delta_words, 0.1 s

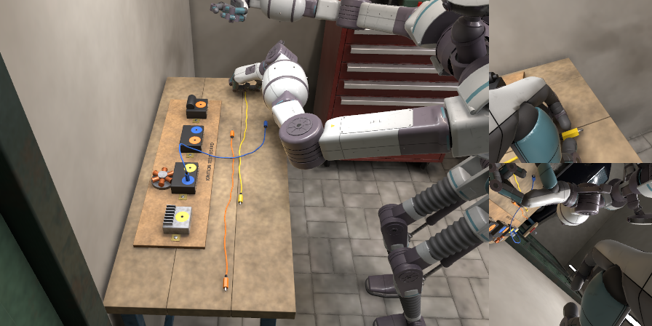R -92 698 1529, -73 -26 -63, 66 -1 -76, 11, tips 24 36 133, 26 81 135, 9 54 93. L 12 972 1445, -2 93 36, 100 3 -3, 7, tips 25 -39 133, 26 -77 135, 8 -54 93. Base. Camera 972, 1 68 73, 100 -1 0

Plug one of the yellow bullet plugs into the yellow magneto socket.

R left 1 down 1t500500500i499501500m500500500 L left 1 down 4 away 1 tipaway 0 close 4t500498501i501505500m499500500 B500500500
